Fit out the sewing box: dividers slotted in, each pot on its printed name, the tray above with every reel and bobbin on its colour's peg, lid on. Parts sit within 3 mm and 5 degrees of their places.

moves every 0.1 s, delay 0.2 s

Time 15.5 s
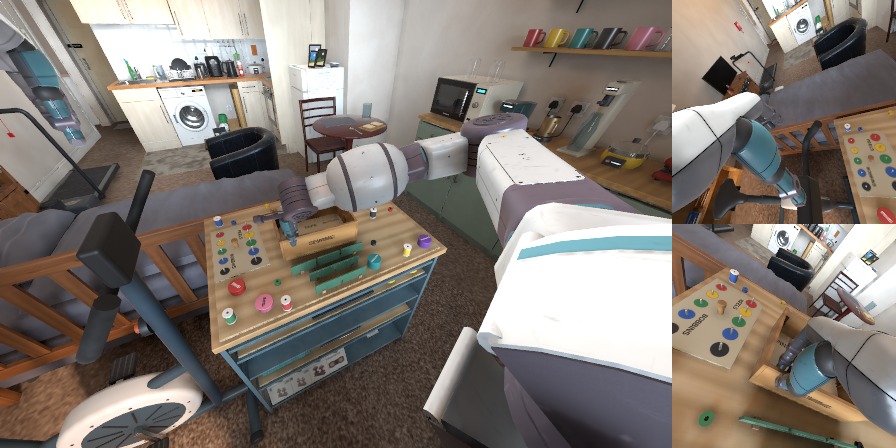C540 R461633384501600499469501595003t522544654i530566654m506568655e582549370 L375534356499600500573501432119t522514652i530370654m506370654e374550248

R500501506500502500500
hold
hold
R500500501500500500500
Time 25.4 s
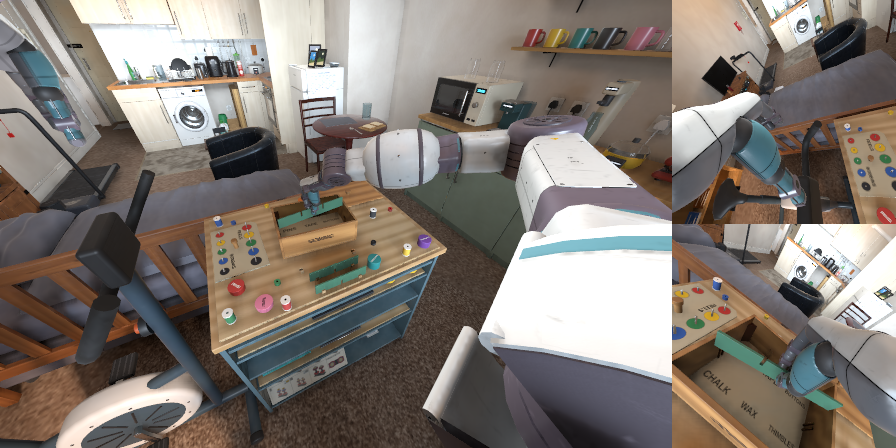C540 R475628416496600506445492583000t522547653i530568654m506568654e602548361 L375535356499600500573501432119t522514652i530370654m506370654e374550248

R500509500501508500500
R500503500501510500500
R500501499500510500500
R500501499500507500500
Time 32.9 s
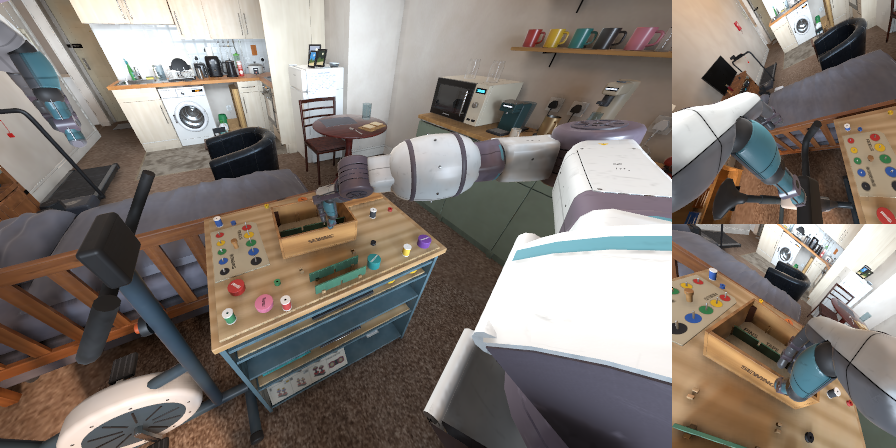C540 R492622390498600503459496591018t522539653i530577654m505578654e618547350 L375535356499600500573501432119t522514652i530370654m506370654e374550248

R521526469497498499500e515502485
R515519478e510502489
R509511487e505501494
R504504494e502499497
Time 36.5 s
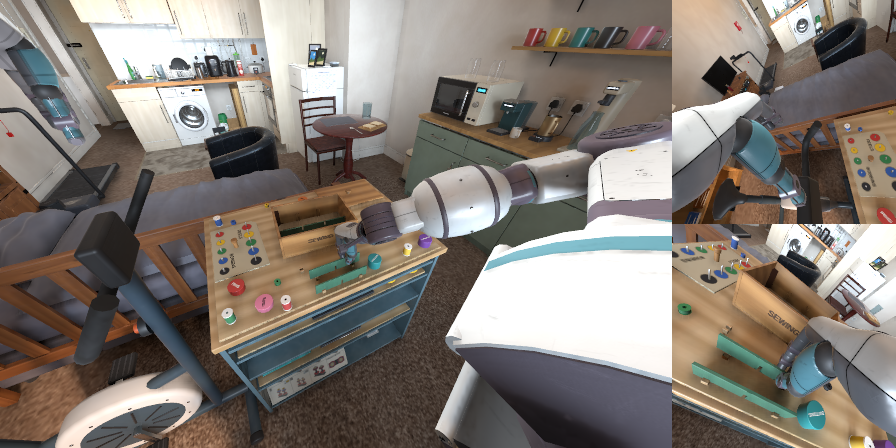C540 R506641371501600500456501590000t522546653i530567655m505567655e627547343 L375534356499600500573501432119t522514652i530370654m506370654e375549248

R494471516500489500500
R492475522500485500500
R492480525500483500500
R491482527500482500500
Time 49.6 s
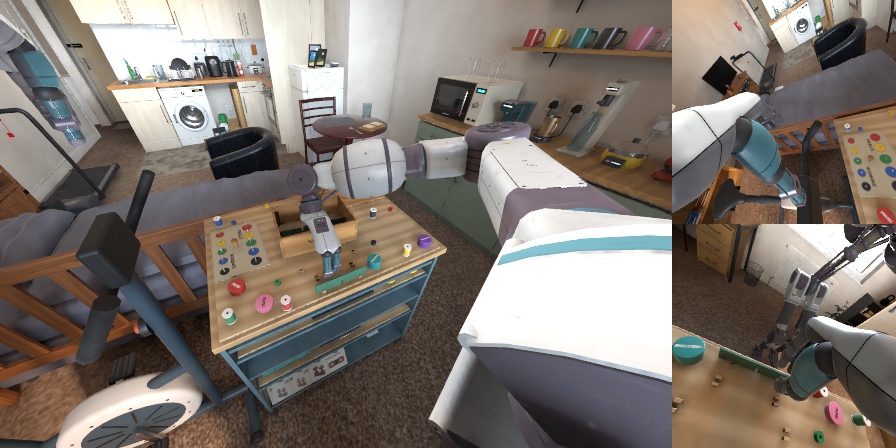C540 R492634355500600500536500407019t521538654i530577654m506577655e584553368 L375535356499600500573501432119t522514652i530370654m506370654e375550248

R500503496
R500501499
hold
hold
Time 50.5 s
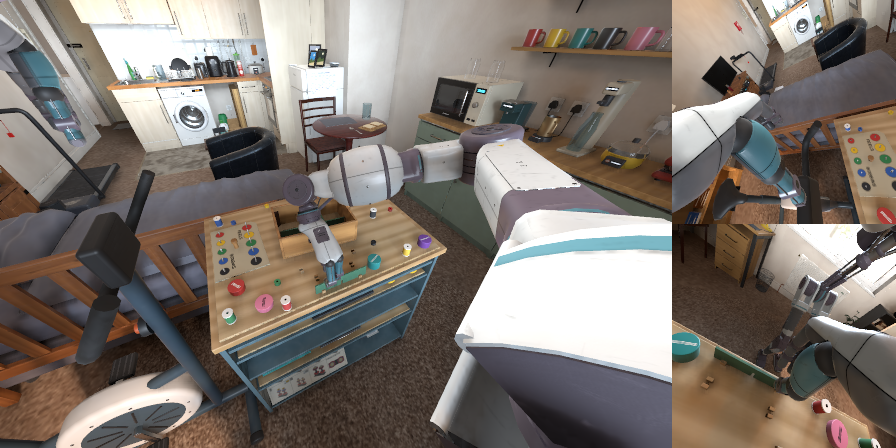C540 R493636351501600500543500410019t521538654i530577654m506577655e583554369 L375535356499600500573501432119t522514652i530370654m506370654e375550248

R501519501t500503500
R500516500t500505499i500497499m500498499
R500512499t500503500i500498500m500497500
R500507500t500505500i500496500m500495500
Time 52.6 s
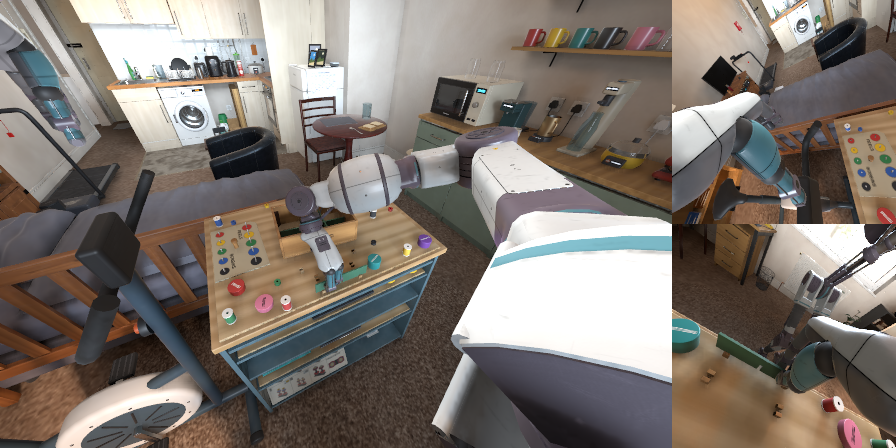C540 R493643351500600499544499410000t522549654i530570654m506570655e582556369 L375535356499600500573501432119t522514652i530370654m506370654e375550248

R488474524500516500500
R486476528500518500500
R486477530500519500500e501491500
R486477530500518500500e499490501
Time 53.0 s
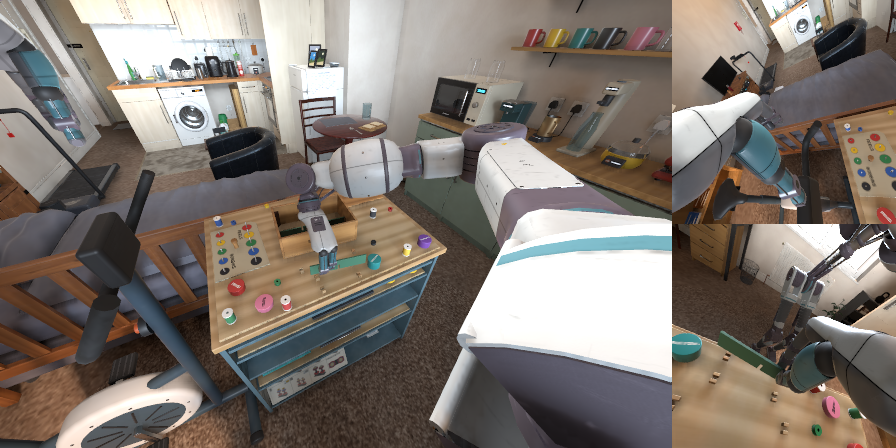C540 R489632359500600500527500404000t522549654i530570654m506569655e583553369 L375534356499600500573501432119t522514652i530370654m506370654e375550248

R486478529500518500500
R486480529500518500500
R485481530501519500500
R485484531501519500500
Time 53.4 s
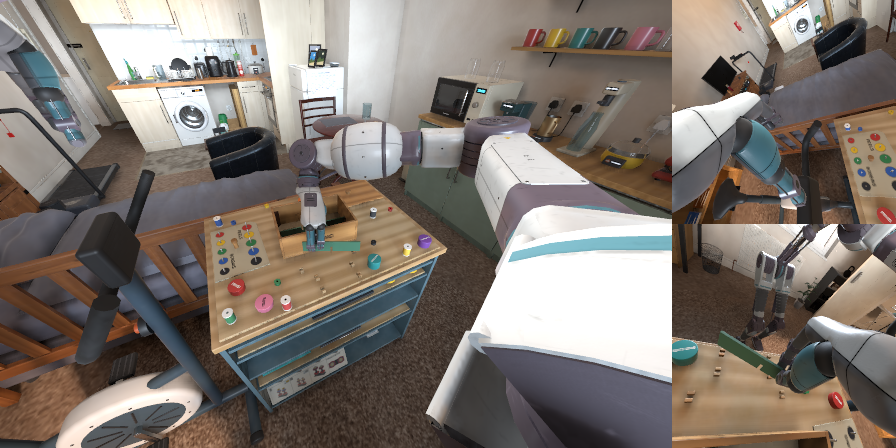C540 R483623372501600499500499400000t522549654i530570654m506569655e583550369 L375535356499600500573501432119t522514652i530370654m506370654e375550248

R485487531501518501500m500494497
R485490532501518501500e494495502
R485493532500518500500e493495502
R484495532500519500500e490498503
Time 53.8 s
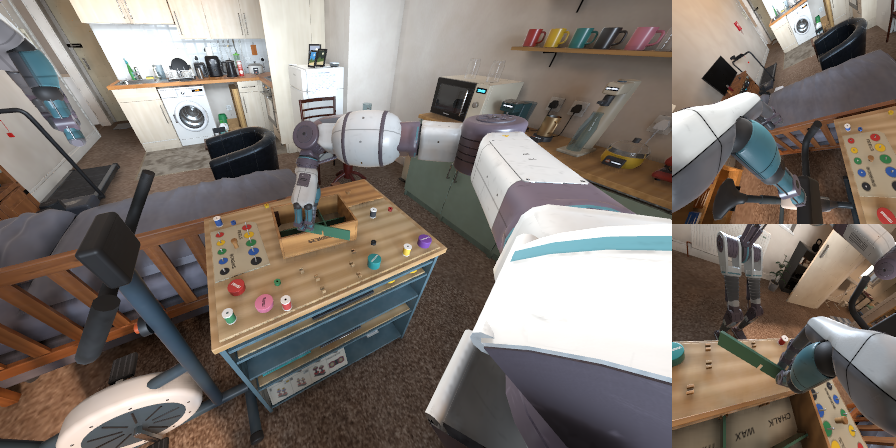C540 R476616385500600499472500404000t522549654i530570654m506569655e581549370 L375534356499600500573501432119t522514652i530370654m506370654e375550248

R484499533501519500500e490500503
R483500534501518500500e488501503
R483503534501518500500e488502503
R483505535501518501500e489501502
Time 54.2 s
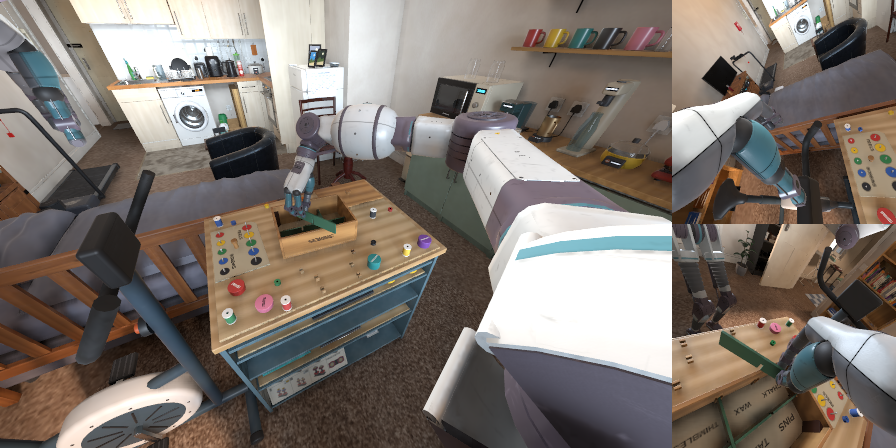C540 R469614399501600499446500416000t522549654i530570654m506569654e576548371 L375535356499600500573501432119t522514652i530370654m506370654e375550248

R484508535501518500500
R484506533502517500500
R488506523502513500500
R493504514501508501500
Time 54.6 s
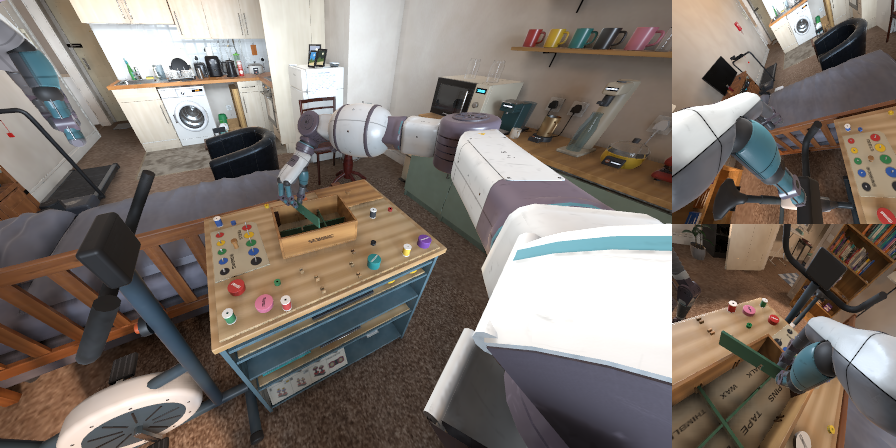C540 R462616414501600498426500433000t522549654i530570654m506569654e569549373 L375535356499600500573501432119t522514652i530370654m506370654e375550248

R497502507501504501500
R498501504501502500500
R499500501501501500500
R499501500
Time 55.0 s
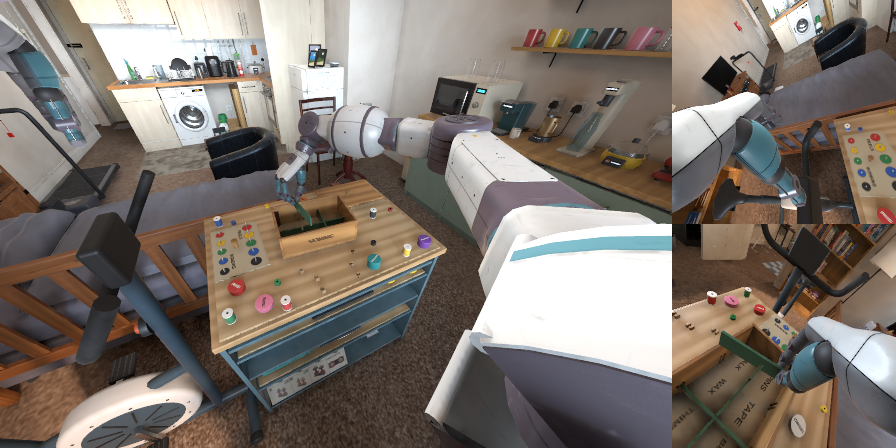C540 R459618420501600499419500441000t522549654i530570654m506569654e566550373 L375535356499600500573501432119t522514652i530370654m506370654e375550248

hold
R500500500
hold
hold
hold
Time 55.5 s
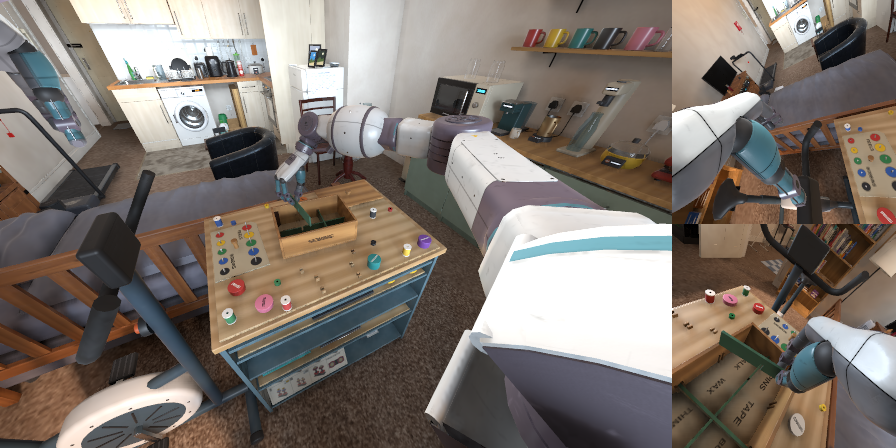C540 R459618420501600500419500442000t522549654i530570654m506569654e566550373 L375535356499600500573501432119t522514652i530370654m506370654e375550248

R500507500499497500500
R501515500498494501500
R501525500e491508502
R501531501e496508500
R501527501500504500500
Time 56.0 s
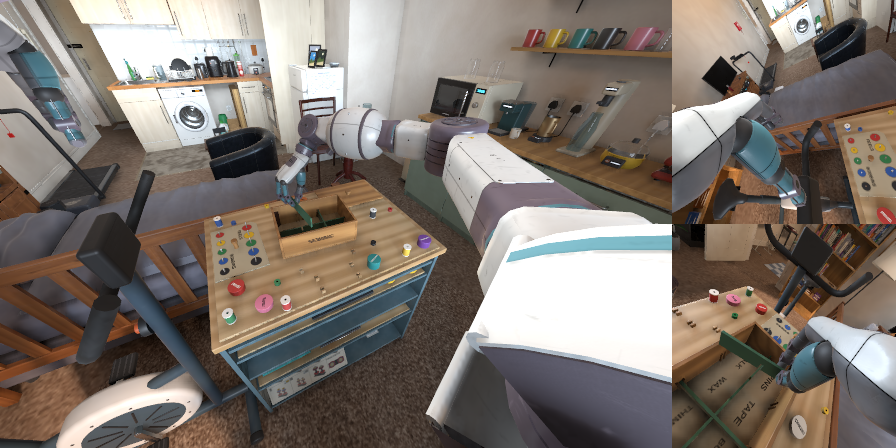C540 R459621420500600498421499438000t522549654i530570654m506569654e564552374 L375535356499600500573501432119t522514652i530370654m506370654e375550248

R503519502500507500500
R503511502501508500500
R503506501501509500500
R503503501500511500500
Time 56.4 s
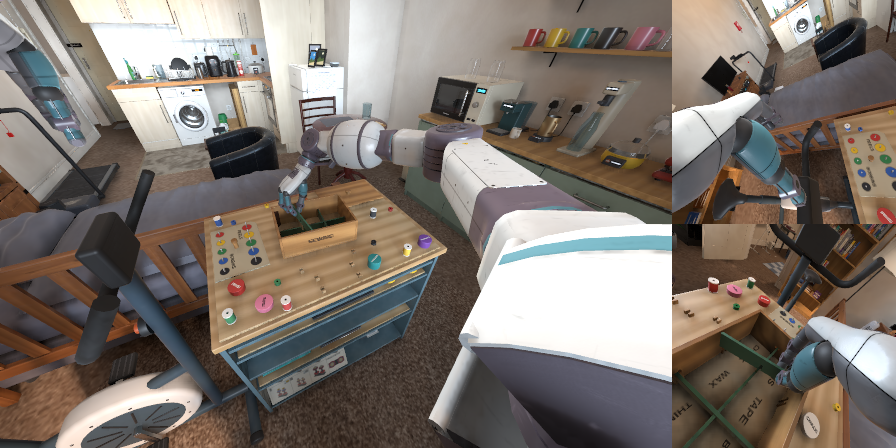C540 R460631420500600498419499442000t522549654i530570654m506569654e564555373 L375535356499600500573501432119t522514652i530370654m506370654e375550248

R504502502500512500500
R504501501500509501500
R503500501500505501500
hold
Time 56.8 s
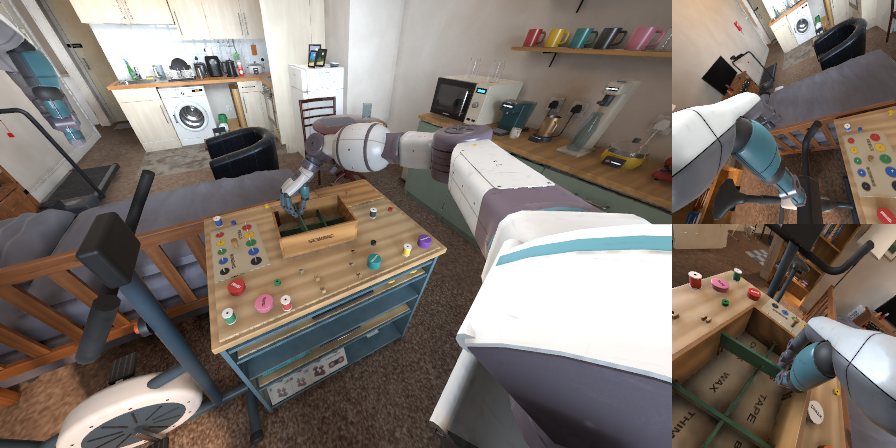C540 R461633421500600498411499455000t522549654i530570654m506569654e570555372 L375535356499600500573501432119t522514652i530370654m506370654e375550248

R500500500500501500500
hold
hold
hold
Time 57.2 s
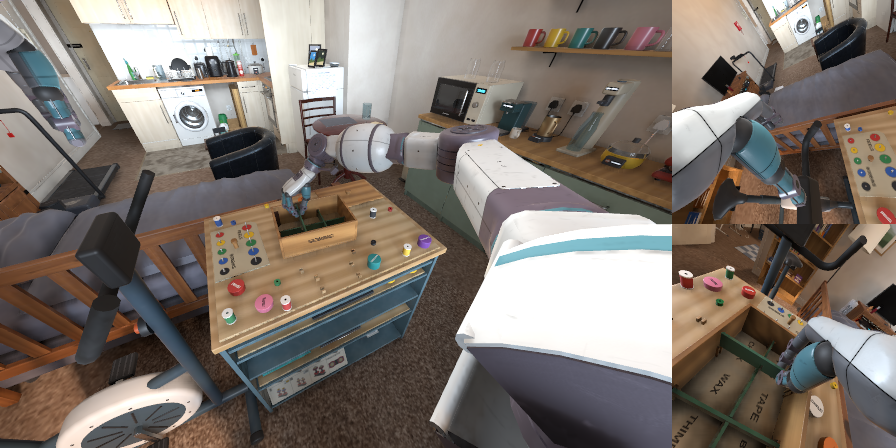C540 R461633421499600498409499459000t522549654i530570654m506569654e572555372 L375535356499600500573501432119t522514652i530370654m506370654e375550248

R501501501498500500500
R501502502497500500500
R499504501497500500500
R498504500
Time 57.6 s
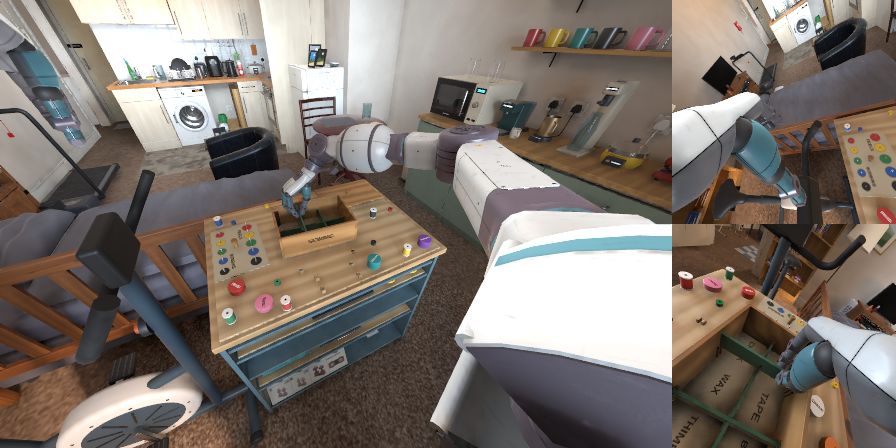C540 R462634422499600496409498460000t522549654i530570654m506569654e571555372 L375534356499600500573501432119t522514652i530370654m506370654e375550248

R498504499
R498503499
R499503499
R501503500
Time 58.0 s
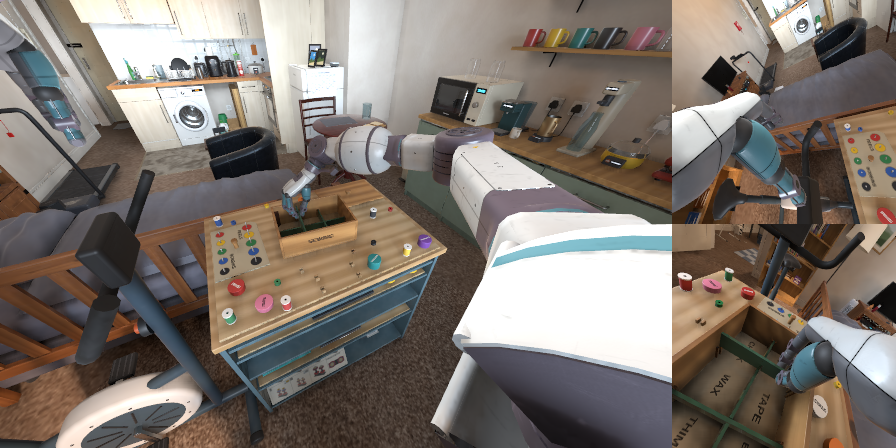C540 R461635422499600495409497460000t522549654i530570654m506569654e570556372 L375535356499600500573501432119t522514652i530370654m506370654e375550248

hold
hold
hold
hold
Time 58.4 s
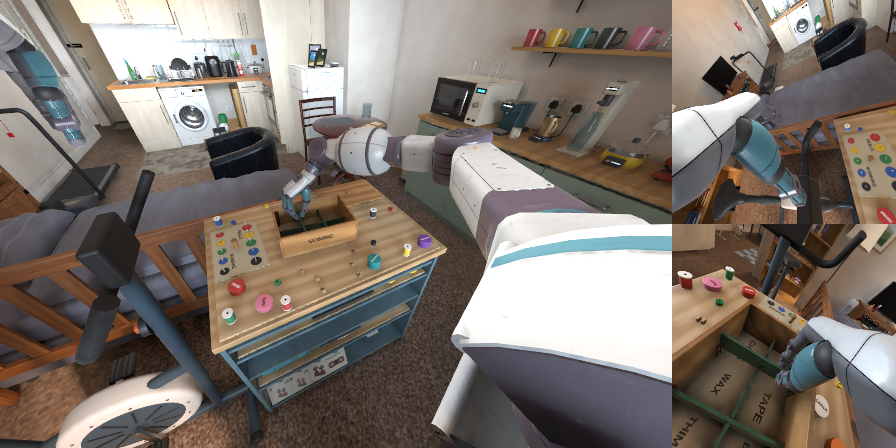C540 R461636422499600495409497460000t522549654i530570654m506569654e570557372 L375535356499600500573501432119t522514652i530370654m506370654e375550248

hold
R500501500t501518493i499489496m500493497
R500502500t503527488i499483492m501490495e498496501
R500503500t503528488i499482492m501489495e498497501
R500503500
R500505500
R500505501
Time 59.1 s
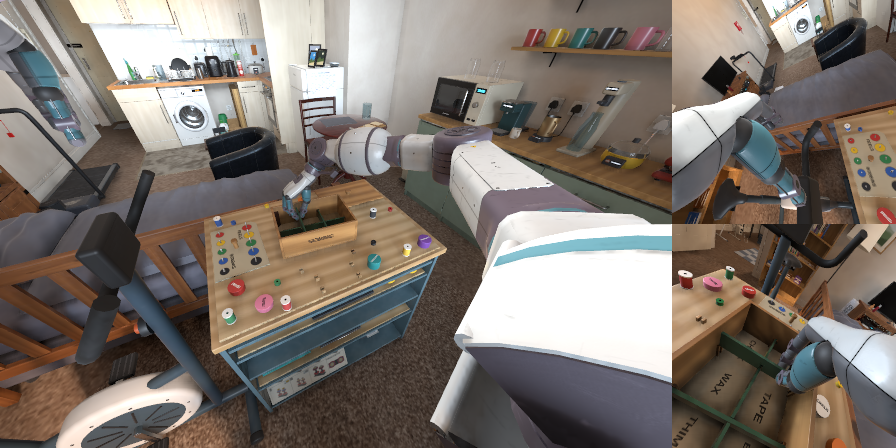C540 R461637422499600495409497459000t522550653i529569654m506568654e569556372 L375535356499600500573501432119t522514652i530370654m506370654e375550248

R500506500
R500506500
R500506500
R500505500
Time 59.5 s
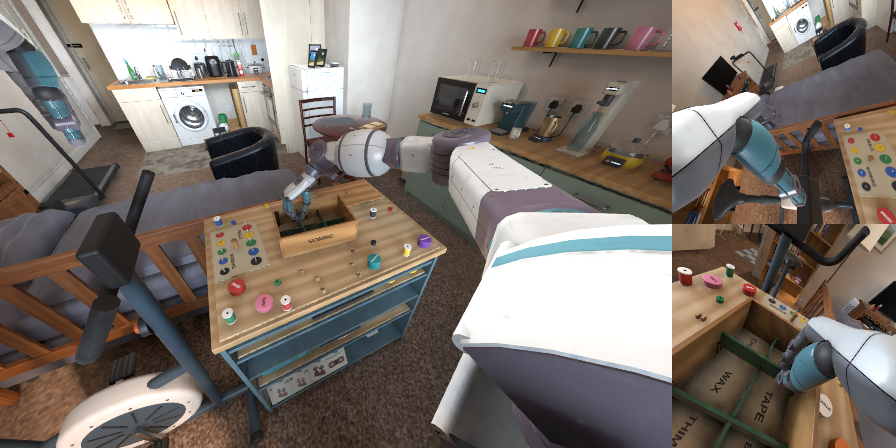C540 R461639422499600495409497459000t522550653i528569654m506568654e569557372 L375535356499600500573501432119t522514652i530370654m506370654e375550248

R500505500
R500505500
R500506500
R500506500
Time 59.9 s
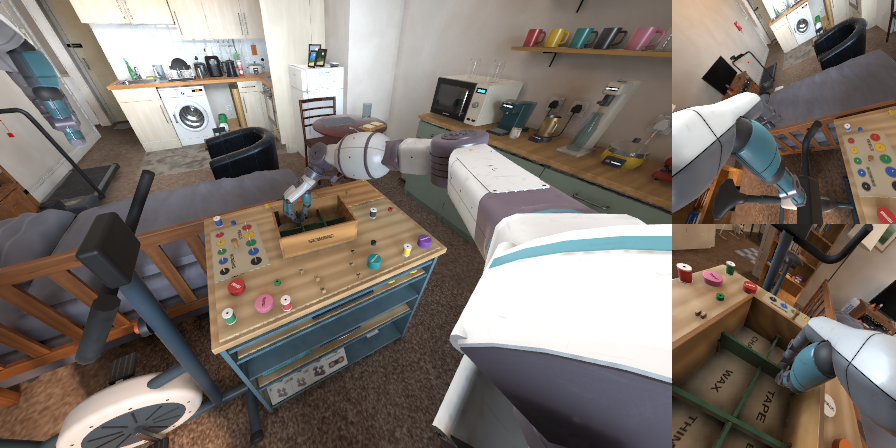C540 R461642422499600495409497459000t522549653i528569654m506568654e568558372 L375535356499600500573501432119t522514652i530370654m506370654e375550248

R500505500
R500505500
R500504500
hold
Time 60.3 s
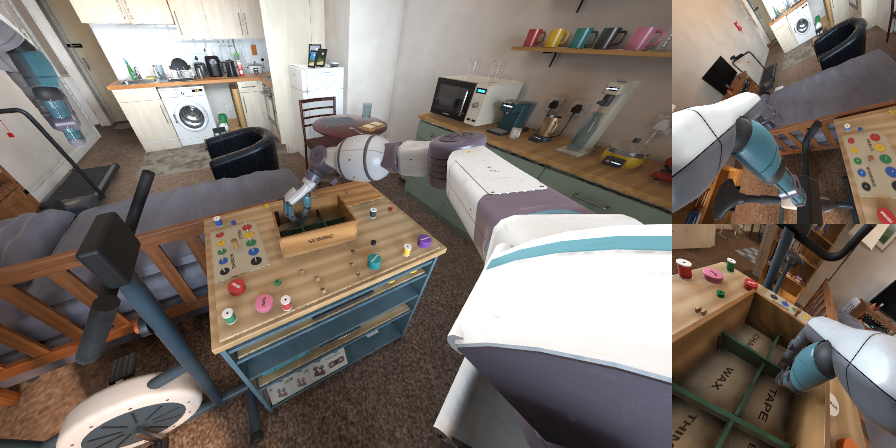C540 R461644422499600495409497459000t522549653i528569654m506568654e568559372 L375535356499600500573501432119t522514652i530370654m506370654e375550248

hold
Rt502521492i501487495m500491496
Rt500507498i500495499m500497499
Rt500499500i499500500m500501500
Ri499501500
Rm500501500
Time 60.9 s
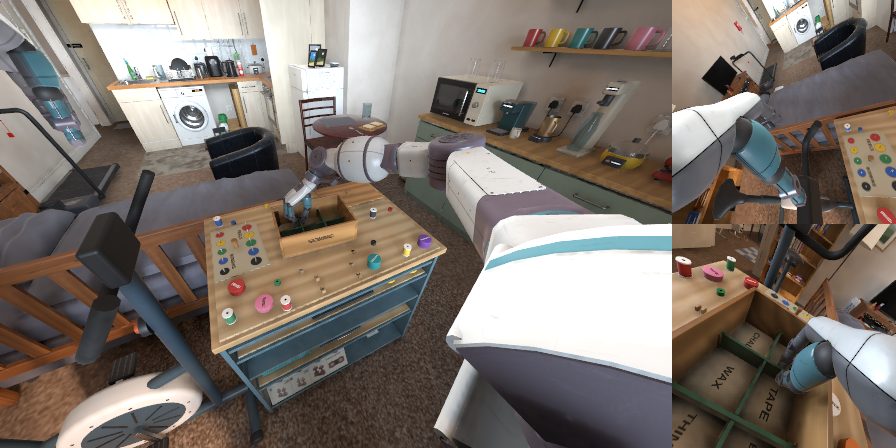C540 R461645422499600495409497459000t522549653i529569654m506568654e568560372 L375535356499600500573501432119t522514652i530370654m506370654e375550248

Rt500500499i500501500m500501500
Rt500498500i500503500m500503500
Rt500493500i500506500m500506500
Ri501506500m500505500
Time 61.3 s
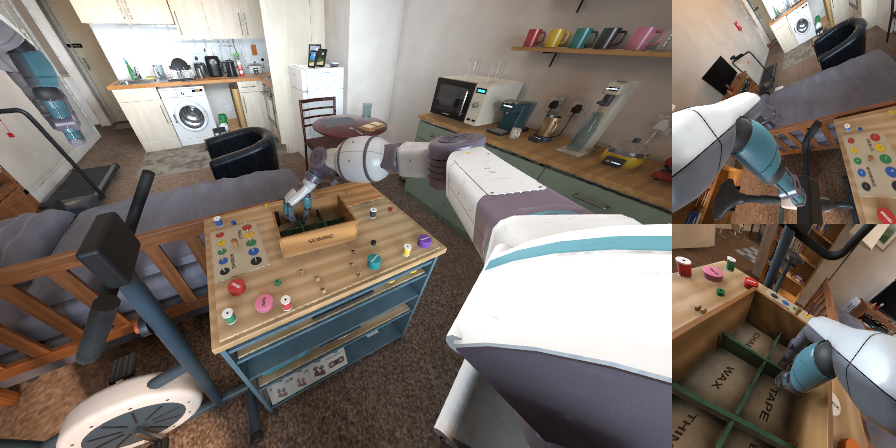C540 R461645422499600495409497460003t522547653i528571654m506570654e568560372 L375535356499600500573501432119t522514652i530370654m506370654e375550248

Rt500496500i501503500m500502500
Ri501500500
Ri501498500
hold
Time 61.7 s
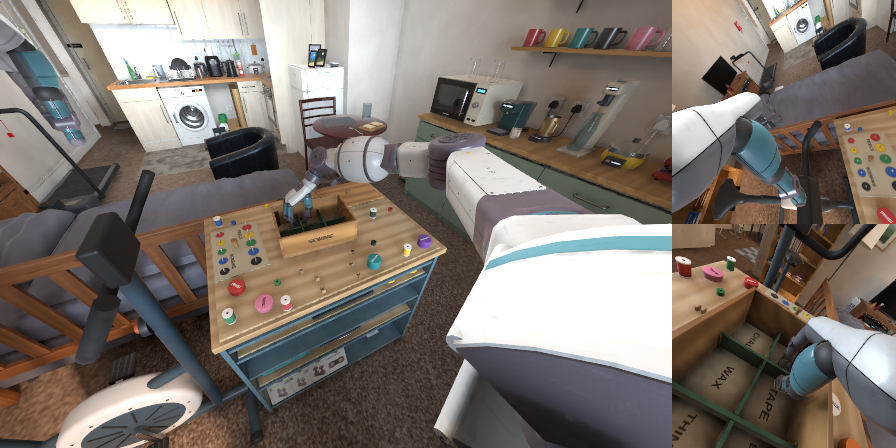C540 R461645422499600495409497460014t522541653i529576654m506575654e568560372 L375535356499600500573501432119t522514652i530370654m506370654e375550248

R500499500
hold
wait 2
R500491500
R500480500
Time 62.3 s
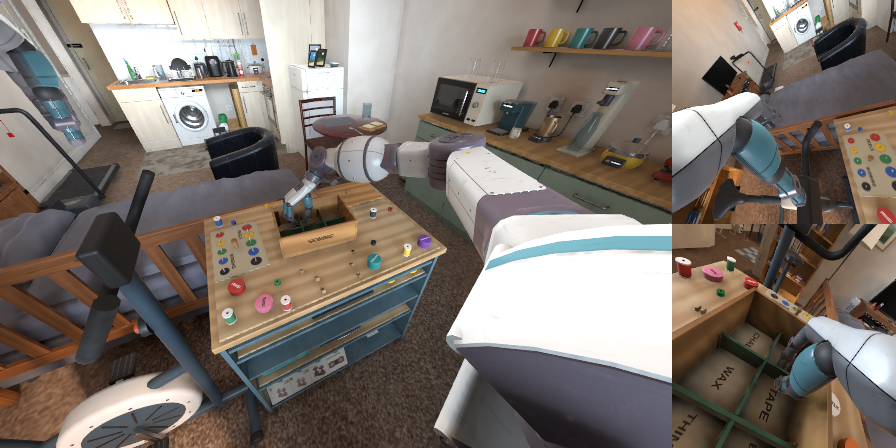C540 R461645422499600495409497460014t522541653i530575654m506575654e568560372 L375535356499600500573501432119t522514652i530370654m506370654e375550248

R500465500e507484500
R500455501e507480500
R498452504e502482501
R496460507e496487502
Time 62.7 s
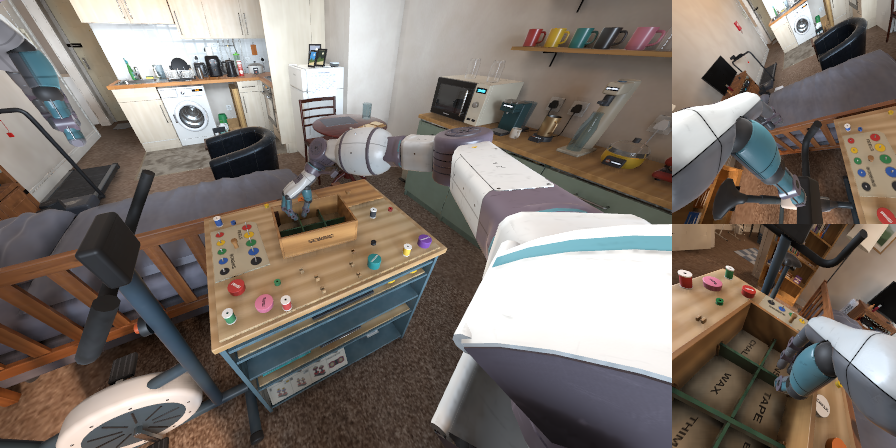C540 R461634422499600495409497460014t522541653i530575654m506575654e570556372 L375535356499600500573501432119t522514652i530370654m506370654e375550248

R494474510
R494487511
R496495507
hold
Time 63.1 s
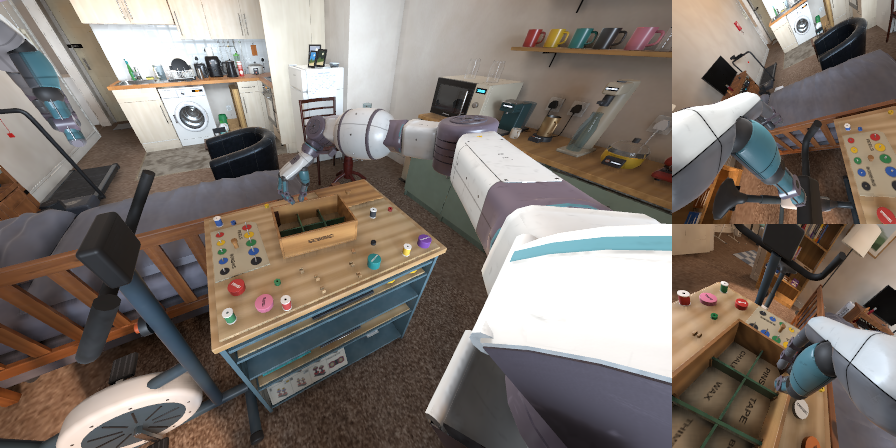C540 R460619425499600495409497460014t522541653i530575654m506575654e569550373 L375535356499600500573501432119t522514652i530370654m506370654e375550248

hold
hold
hold
hold
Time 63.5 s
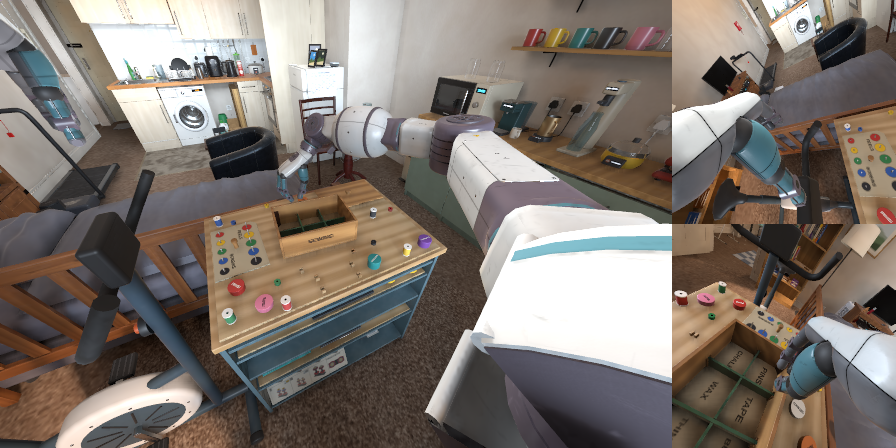C540 R459618426499600495409497460014t522541653i530575654m506575654e567550373 L375534356499600500573501432119t522514652i530370654m506370654e375550248

Rt499495501i499508502m500496497
Rt499478503i497526504m501484482
Rt500459502i495541502m502479460
Rt501454498i494541497m502487451
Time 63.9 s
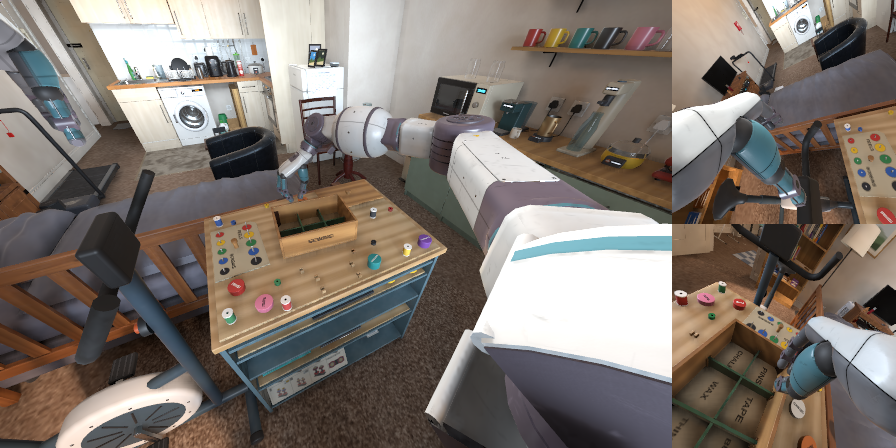C540 R459618426499600495409497460017t521538654i530579656m506572652e567550373 L375534356499600500573501432119t522514652i530370654m506370654e375550248

Rt501465495i494529494m501498460
Rt500482496m501501478
hold
hold
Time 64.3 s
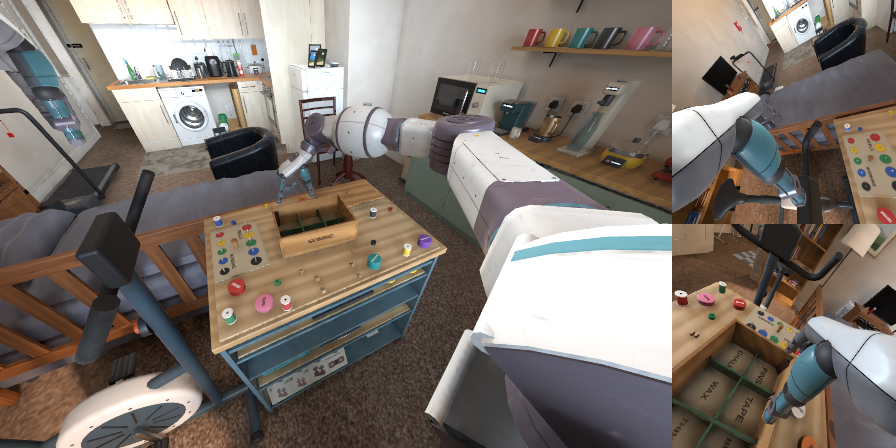C540 R459618426499600495409497460078t522490653i523622655m508556598e567550373 L375534356499600500573501432119t522514652i530370654m506370654e375550248

hold
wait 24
R500491500
R500482501
R497480506500503499500
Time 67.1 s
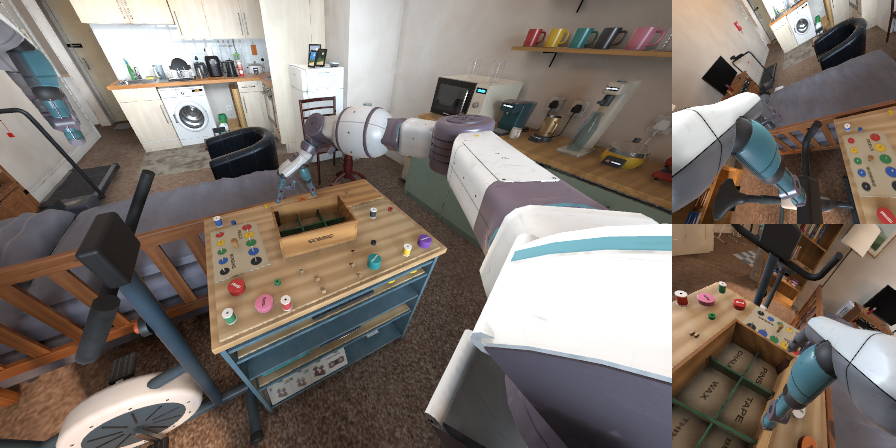C540 R459618426499600495409497460083t521486652i522624654m509554593e567550373 L375534356499600500573501432119t522514652i530370654m506370654e375550248

R494486511500507499500t500506501i500498500
R490497518499512499500t500509501i500494500
R487509523498515499500t500512501i500492500e485500502
R486516525498516499500t500511500i500492499e483502502
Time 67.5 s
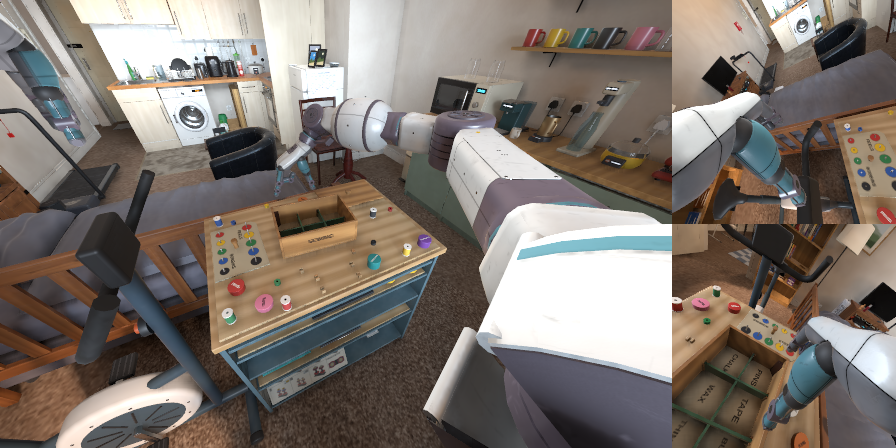C540 R458611429500600495407498464081t521488652i522623655m509554593e566548374 L375534356499600500573501432119t522514652i530370654m506370654e375550248

R486516526499516499500t500511500i500492499e482503502
R487517524499516500500t500511500i500491500
R488516523499517500500t500511500i500490500
R490519520499517500500t500511500i500489500
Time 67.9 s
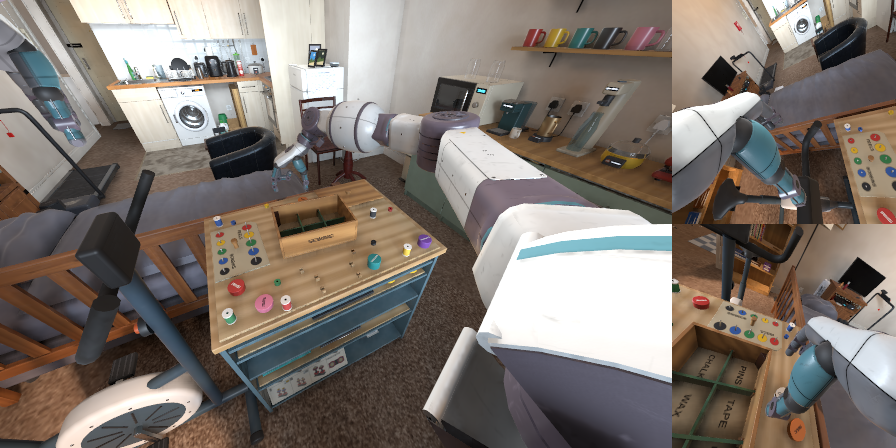C540 R452616439500600491401499486061t521502653i522612655m509554593e558549375 L375535356499600500573501432119t522514652i530370654m506370654e375550248

R491522518500517500500t500511500i500490500
R493524515500516500500t500506500m500500499
R494525512499516500500t500498500i500499500
R496527508499517500500t500499500i500499500e500504500
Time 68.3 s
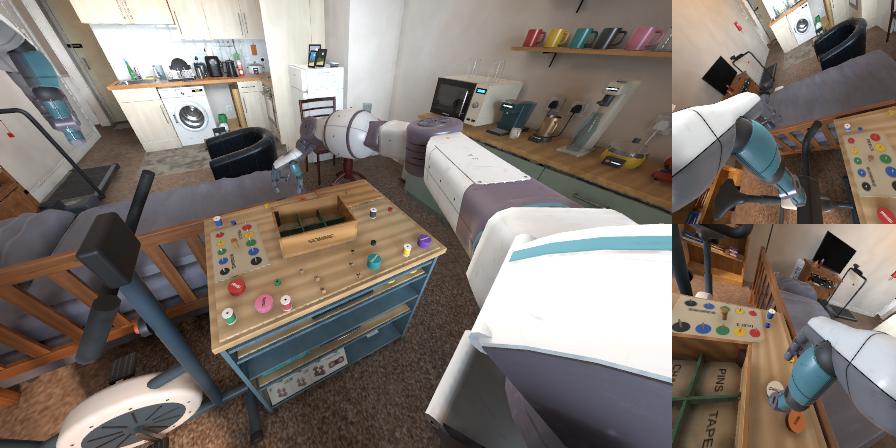C540 R447624447498599489401500511041t521515653i522599655m509554593e552552375 L375535356499600500573501432119t522514652i530370654m506370654e375550248

R497528506499516500500t500501500i500498500e500503500
R499521503500512500500t500512499i501488499m500500498
R499515500500508501500t500501500i500499500m500500501
R500509500500505501500t500502500i499500500m500500501
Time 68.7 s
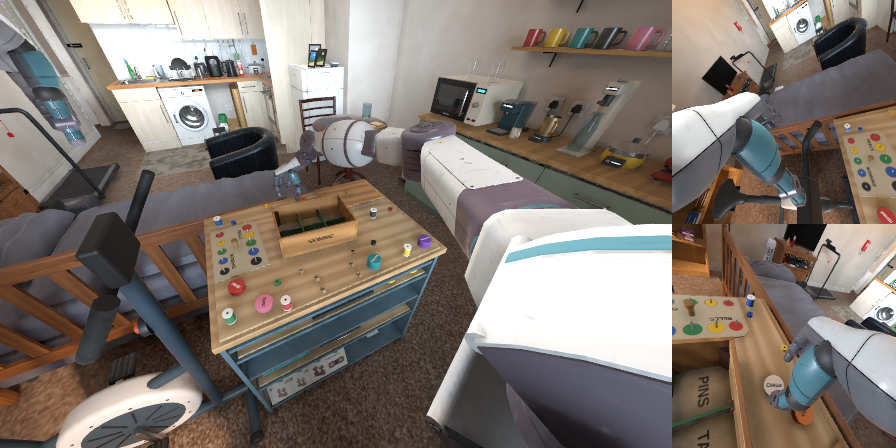C540 R446635451496599487406501534039t521516653i522597655m509554592e551555375 L375535356499600500573501432119t522514652i530370654m506370654e375550248

R500505500t500497500i499506500
R500502500t500499500
hold
hold
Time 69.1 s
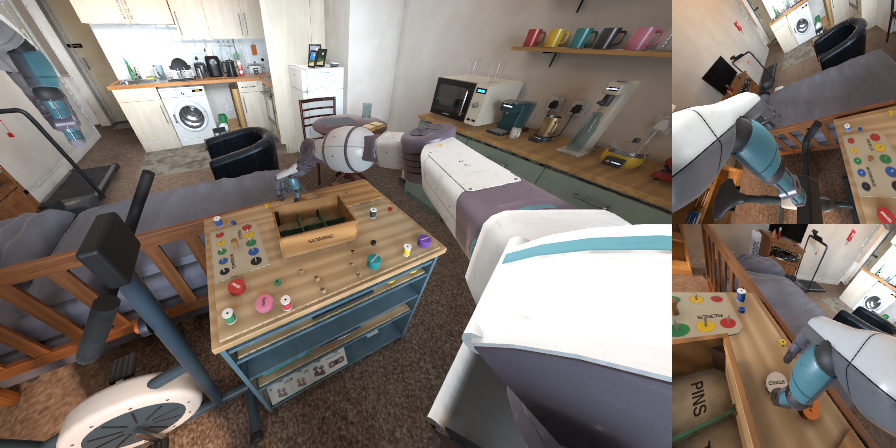C540 R445640452494599487409500542033t521521653i521594655m509554593e552556375 L375535356499600500573501432119t522514652i530370654m506370654e375550248

hold
hold
R500507499
R500514499500501500500
R500520499
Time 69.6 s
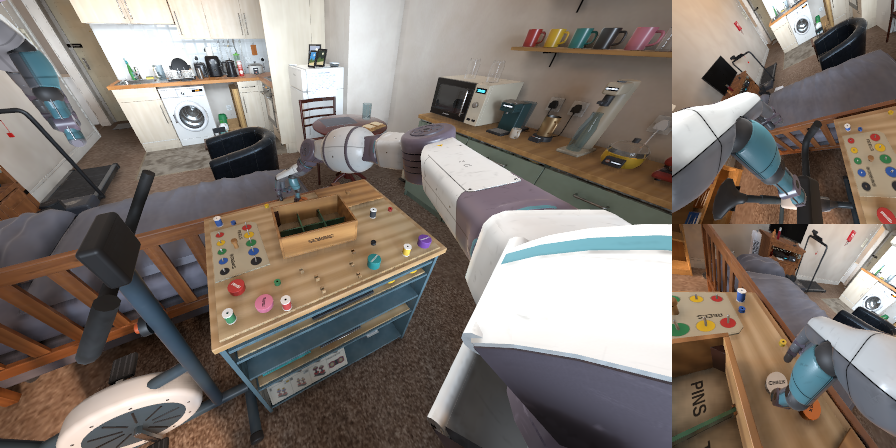C540 R445640452494599487409500542035t521520653i521596654m509554593e552556375 L375535356499600500573501432119t522514652i530370654m506370654e375550248

R499519500t500502500i500499500
R500517499t500505500i501495500
R501512500
R501506500t500504500
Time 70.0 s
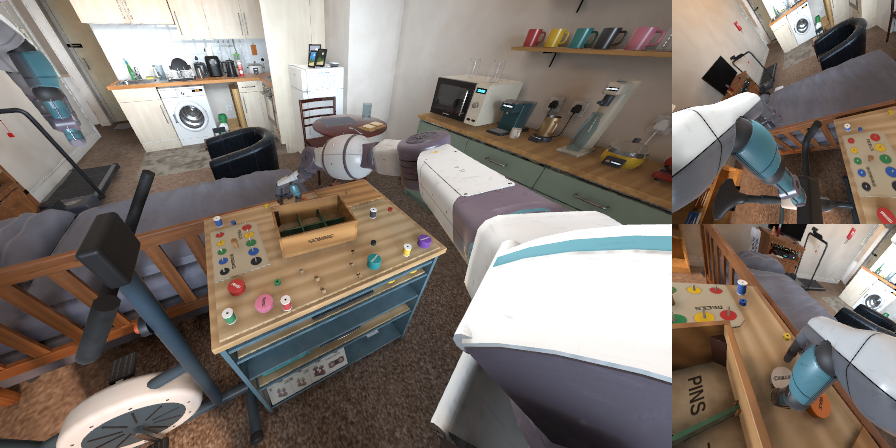C540 R445648451494599487410500543034t521521653i521596654m509554593e550560374 L375535356499600500573501432119t522514652i530370654m506370654e375550248

R500502500t500503500i500496500
Rt500503500i500496500
Rt500503500
Rt500501500i500499500
Rt500505499i500496499m500500498
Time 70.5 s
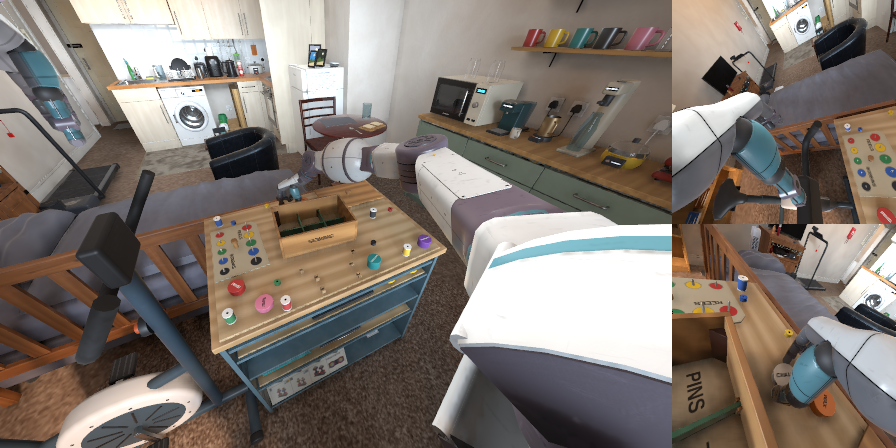C540 R445650451494599487410500543026t521526653i522589655m509554593e550562374 L375535356499600500573501432119t522514652i530370654m506370654e375550248

R500499500t501509498i501491498m500499496
R500492500t501511498i502490498e501491501
R500482500t501511498i502489498m500500496
R500467500m500500496
R501457498m500500496
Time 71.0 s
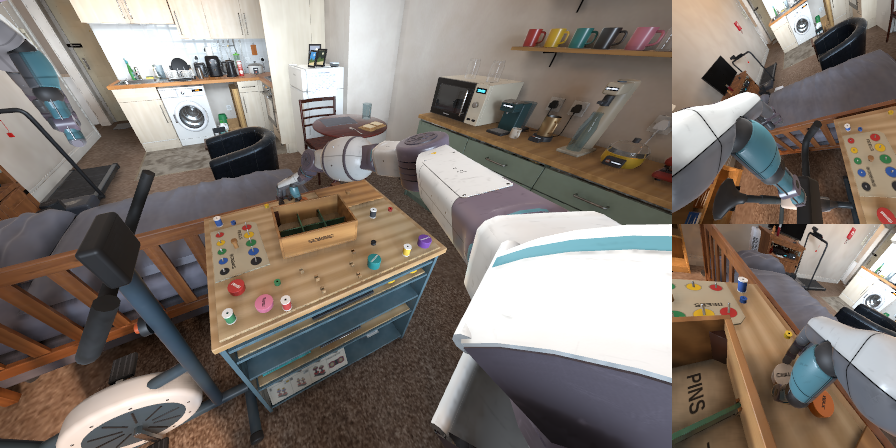C540 R445648451494599487410500543023t522527653i523588654m509554589e550561374 L375535356499600500573501432119t522514652i530370654m506370654e375550248

R501451494m500500496
R503453487e520473500
R506462474m500500496
R509472463498500500500
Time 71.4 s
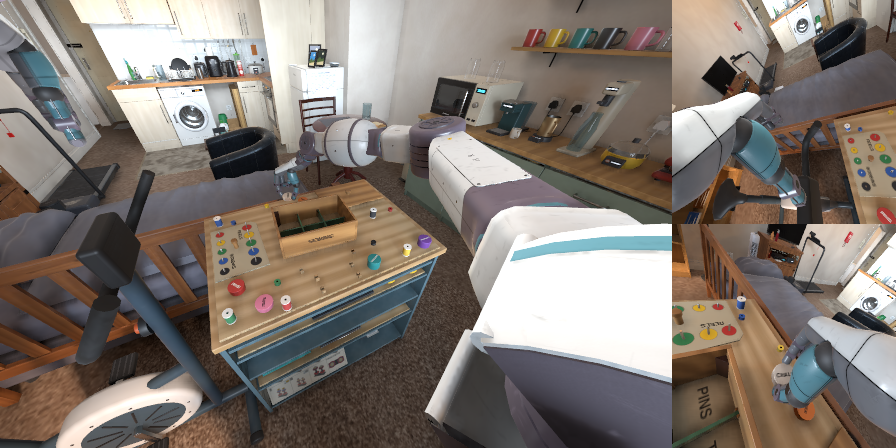C540 R446630450494599487410500543023t522527653i523588654m509554584e555552375 L375535356499600500573501432119t522514652i530370654m506370654e375550248

R511483456497501500500m500500497
R511490453497501500500m500501498e535488492
R511497452
R511500452497500501500
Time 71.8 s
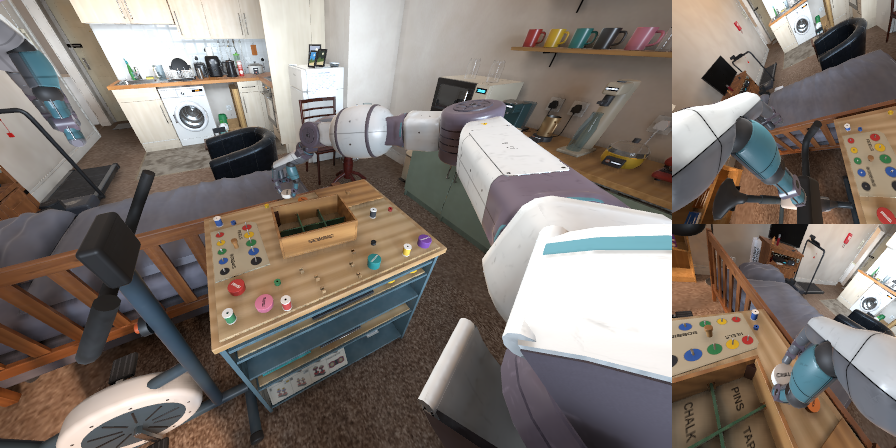C540 R450619433494599486410501544023t522527653i523588654m509554580e570544373 L375535356499600500573501432119t522514652i530370654m506370654e375550248

R511506451m500501499
R511508453497500501500
R510510456497501500500e522500492
R509510462497501500500e518499493
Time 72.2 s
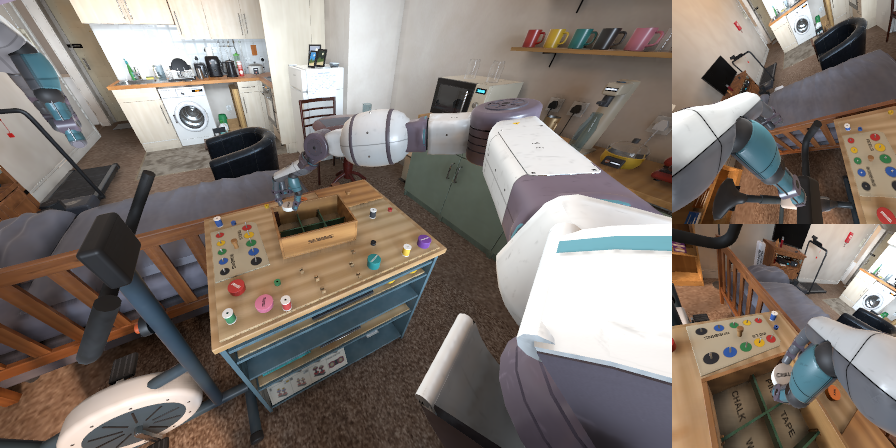C540 R454620412493598484410501544024t522527653i523588654m509555579e584542369 L375535356499600500573501432119t522514652i530370654m506370654e375550248

R505506474
R503503486
R501503493
R501502497
